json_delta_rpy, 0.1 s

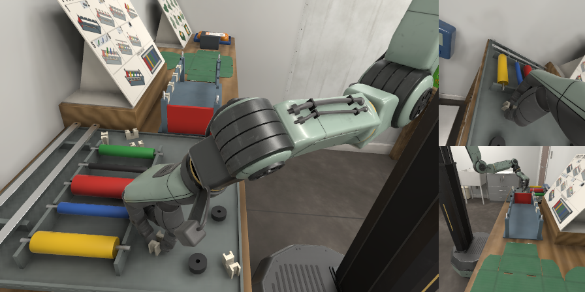R 557 233 890, 0 0 -100, 88 -48 0, 0, tips 19 41 148, 22 68 150, 8 52 86, -13 48 76. Base. Camera 485 516 1268, -4 -83 -55, -100 0 8

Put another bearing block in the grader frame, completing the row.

{"arm": {"position": {"x": -0.4, "y": -0.9, "z": 11.6}, "rotation": {"roll": 0.0, "pitch": 0.0, "yaw": 0.2}, "middle": {"middle_x": 0.0, "middle_y": 0.0, "middle_z": -1.1}}}
